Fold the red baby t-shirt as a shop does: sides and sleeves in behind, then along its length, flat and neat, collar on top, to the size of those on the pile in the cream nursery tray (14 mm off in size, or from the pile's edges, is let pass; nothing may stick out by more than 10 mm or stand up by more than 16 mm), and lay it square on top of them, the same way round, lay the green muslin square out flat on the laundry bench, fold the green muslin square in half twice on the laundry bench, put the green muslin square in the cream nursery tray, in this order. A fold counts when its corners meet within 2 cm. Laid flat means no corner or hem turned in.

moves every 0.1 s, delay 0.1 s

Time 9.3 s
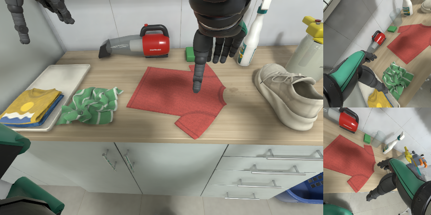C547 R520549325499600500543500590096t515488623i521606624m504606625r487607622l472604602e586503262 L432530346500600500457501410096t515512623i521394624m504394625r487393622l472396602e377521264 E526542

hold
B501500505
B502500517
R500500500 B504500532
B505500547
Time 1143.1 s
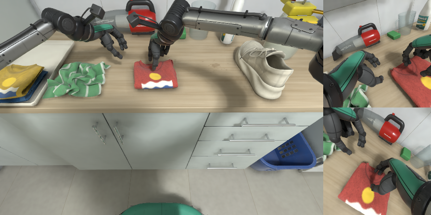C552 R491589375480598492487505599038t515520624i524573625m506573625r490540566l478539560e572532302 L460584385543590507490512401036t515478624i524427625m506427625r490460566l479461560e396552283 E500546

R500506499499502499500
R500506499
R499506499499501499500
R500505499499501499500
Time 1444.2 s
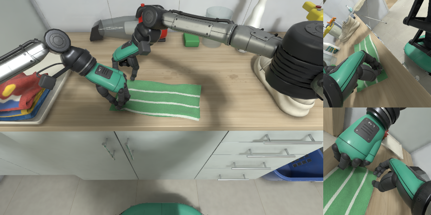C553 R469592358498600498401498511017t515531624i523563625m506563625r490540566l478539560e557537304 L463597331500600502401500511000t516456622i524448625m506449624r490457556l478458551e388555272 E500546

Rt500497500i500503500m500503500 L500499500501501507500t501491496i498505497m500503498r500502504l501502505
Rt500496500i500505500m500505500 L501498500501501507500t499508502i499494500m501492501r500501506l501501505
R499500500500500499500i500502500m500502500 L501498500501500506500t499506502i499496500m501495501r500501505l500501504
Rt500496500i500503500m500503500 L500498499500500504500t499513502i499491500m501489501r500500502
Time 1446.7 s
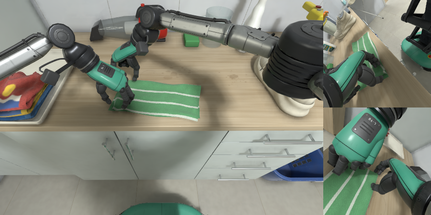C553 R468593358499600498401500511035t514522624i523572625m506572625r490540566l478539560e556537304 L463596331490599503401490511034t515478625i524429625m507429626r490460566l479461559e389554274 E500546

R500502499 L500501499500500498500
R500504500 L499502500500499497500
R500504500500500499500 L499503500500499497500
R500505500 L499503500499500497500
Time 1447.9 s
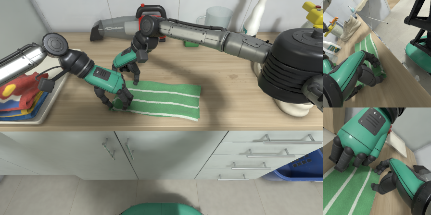C552 R468598358500600498401500511035t514522624i523572625m506572625r490540566l478539560e555540304 L462599331502600502400502509034t515478624i524428625m507429625r490460566l479461559e387556270 E500546

hold
hold
R501502500t501501500i500499500m500499500 L501503499t501499500i500501500m500501500
R502502500t501507499i500498500m500498500r500500499 Lt501498500i500503500m500502500
Rt502515497i500494499m500494499r500500497l501500498 L502502500t501492499m500504499r500500499
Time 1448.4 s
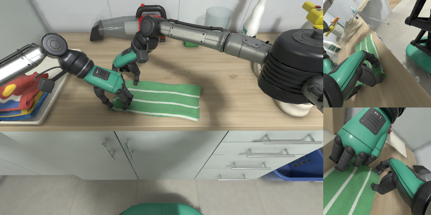C552 R468598358500600498401500511034t515522624i523572625m506572625r490540566l478539560e555540304 L462599331503600502400503509034t514478624i524429625m507429625r490460566l479461559e387556270 E500546

R502502500t502521494i499491498m500491497 Lt502484497i499506499m499507498r500500497l500500498
R503501500t501517495i499491498m499491497r500500497l501501497 L502502500t502477494i499509498m499510497
R503501500t501511497i499493499m499493498r500500497l501500497 L502502499500500499500t502481494i499510497m499509497r500500497l501500497
R502500500i500495500 Lt501489496m500506498r500500497
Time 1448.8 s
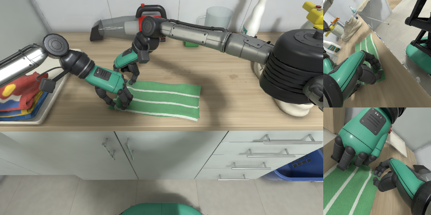C553 R469599357500600498401500511005t517543619i523563623m506562622r490540563l479539557e556540304 L463599331503600501400503509007t516460621i523437624m506438623r490460563l479461558e388556270 E500546

Rt500503500i500496500m500497500r500500497l500500498 L501500500t500499501i500503500m500502500l501499497
R501500500t500502501r499500497l500500498 Lt499505503i500499501m500500501r500500497
R502501500t499499501i500498500m500498501l500500498 L501500500l500500498
Rt499497502i500499500m500499501r500501497l500501498 L502500500t499505502m500500501r500499497l500500498
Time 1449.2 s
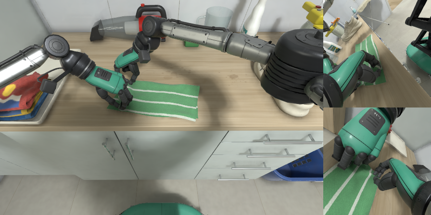C552 R470598358500600498401500511001t517544620i523560624m506560622r490540559l479539554e556540304 L463599331504600501400504509002t516457621i523441623m506441623r490460560l479460555e388557270 E500546

R502501499t499496502l500500498 L502500500500500499500i501499501r500500498
R502501499t499495502i500500501m501501501r500500501l500500501 L501500500t500504501m501499501r500499500l500499500
Rt499493502i501501501m501502501r500499504 L501500500t499508503i501497502m501498502r500500508l500501507
R502501500t499492502i501502501m501502502r500499508l500499506 Li501498501
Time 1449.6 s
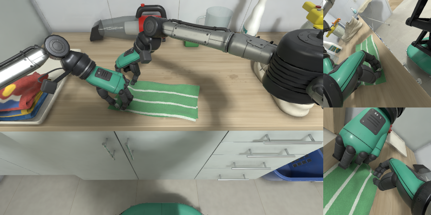C552 R470598357500600498401500511005t515539622i523560624m506560624r490541558l479539553e557540304 L464599331505600501400505509006t516462622i523440624m506440624r490460559l479460553e388557270 E500546

Rt500495502i501501501r500500507l500500506 L502501500t499505502m500499501
R502501500t501502500 Lt500499500i500501500m500502499r500500501l500500501
Rt501510497i499497499m499497498r500501499l501501500 L501502500t501492497i499504499m499505498r500500498l500499498
R502502500t502517495i499493498m499493497r500500497l501500497 L501502500t501486495i499507498m499507497r500500497l501500497
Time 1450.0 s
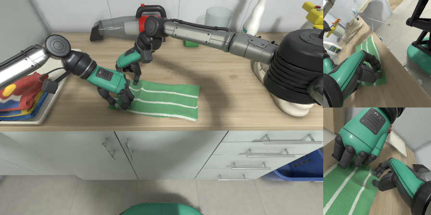C552 R471598358500600498401500511011t515535624i524561625m507561625r490540566l478539559e558540304 L465599331505600501400505509010t515464624i524439625m506440625r490460566l478461560e388557271 E500546

R502502500500500499500t502517494i499492497m499492496l501500497 L502501500500500501500t502484494i499507498m499507497r500500497l501499497
R502501500t501513495i499493498m500493498r500500497l500500498 Lt501488495i499506498m500506497r500500497l501499497
R502501500t501512495r500500497l500500498 L502500500t502489496m500505498r500500497
R502501500t501512495l500500498 L502500500500501501500i499506498m500505498r500500497l500500498
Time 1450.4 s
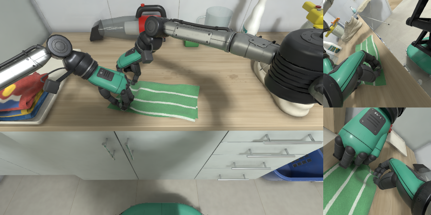C552 R472598357501600498401501511000t516543622i523558624m506558624r490540562l479540556e558540304 L465599331504600501400504509000t515456621i523443624m506445623r490460562l479460556e388557271 E500546

R502501500t501513494i499493497m500493497r500500497l501501498 L502500500t502489496r500500497l500500498
R502501500i499492497l501501498 L502500500500500501500i499507498m500506498l500500498
Rr500501497l500501498 Lr500499497l500499498
R501501499m499493497l500500498 L501500499500500501500t502488495m500507497l500499498
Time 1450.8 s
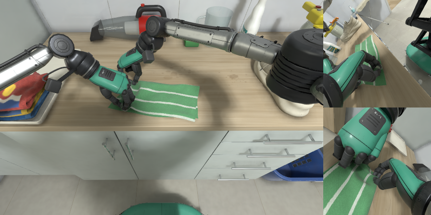C552 R472598357501600498401501511000t516543622i523557624m507557624r491540559l479540553e559540304 L466599331502600501400502509000t516456621i523443624m506445623r490460559l479460553e389557272 E500546

Rr499501498l500501498 Li498507497
Rt501513495r499501499l500501499 Lr499499499l500499499
Ll500499499
Rr500502499 Lr500499499
Lr500499499
Rt501513494
Lr500499499
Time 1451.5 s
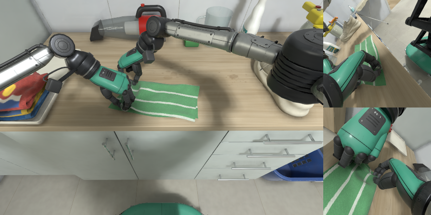C552 R473598357501600498401501511000t517544622i524557624m506557624r490543556l478542551e559540304 L466599331502600501400502509000t516456622i523443624m506445624r490457556l478458551e389557272 E500546

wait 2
Lt503477488i498513495m499512494r500500501
L499500500t505469481i497518492m498516491
L497499500t505468480m498517491
L497499500t505468480i498519491r499499500
L497499500500501501500i499520491
L496499500t505468480
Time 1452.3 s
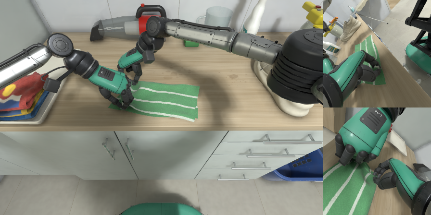C552 R473598357501600498401501511000t517544622i524557624m506557624r490543556l478542551e559540304 L465599331502600502400502509000t516454621i521443625m507446623r490457556l478458551e389557272 E500546

R500501500 L496498499m497517490
L496499499t503469481i493516493m497518490
L497499499r500500499
L497499499
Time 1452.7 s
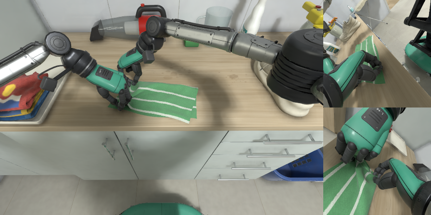C553 R472598357501600498401501511000t517544622i524558624m506556623r490543556l478542551e559540304 L464598331501600502401501510000t518452620i528447624m507446624r489457556l478458551e388556271 E500546

L497499499500501501500t503469481
L497499499t503470481m498519489
L498499499500500503500t502479488i492511495m498514493r500501502l500501501
L499498500501498506500t499498499i494504499m499505498r500501504l501502505
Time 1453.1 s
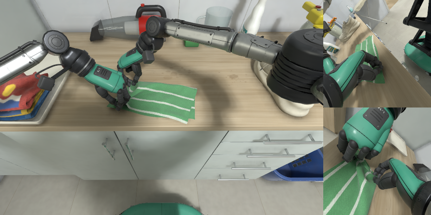C552 R472598357501600498401501511000t517544622i524558624m506556623r490543556l478542551e559540304 L463598331500600502401500511000t517451621i529448624m506445624r490457556l478458551e388556271 E500546

L501498500501498506500t499514504i496494501m501495501r501503507l501503506
L501499499500499504500t500515504i498495501m501496501r500502508l501502507
L500499500500499503500t500520504i499490501m501492501
L499498501t500509501i500496500m501497500r500500502l500500502
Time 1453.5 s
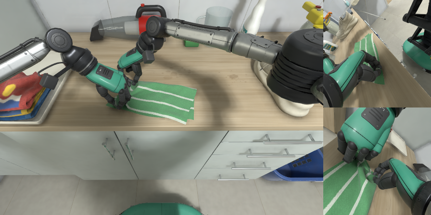C552 R472598357501600498401501511000t517544622i524557624m506556623r490543556l478542551e559540304 L462597331493600503401493509002t515460623i524443625m506442625r490460563l479461557e388555272 E500546

L499498501t500507500i500494500m500494500r500500501l500500501
L499499502t500500499i500499500m500499500r500500501
L500499502500500499500t500504500i500495500m500495500
L500499501t500502500i500498500m500498500
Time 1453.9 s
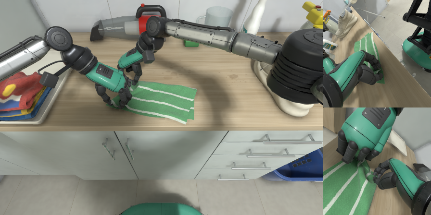C552 R473598357501600498401501511000t517544622i524557624m506556623r490543556l478542551e559540304 L462596331491600503401491508019t515471624i524436625m506436625r490460566l478461559e389555273 E500546

L499499501500501499500t500506500i500494500m500494500
Lt500502500i500498500m500498500
L499500501499500499500t500506500i500494500m500494500
L499500501499501499500
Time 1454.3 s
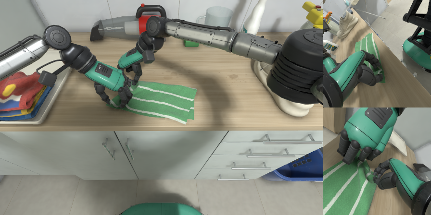C552 R473598357501600498401501511000t517544622i524557624m506556623r490543556l478542551e559540304 L462596332493600503401493509028t515475624i524432625m506432625r490460566l478461560e389555273 E500546

L500500501500501499500
hold
hold
hold
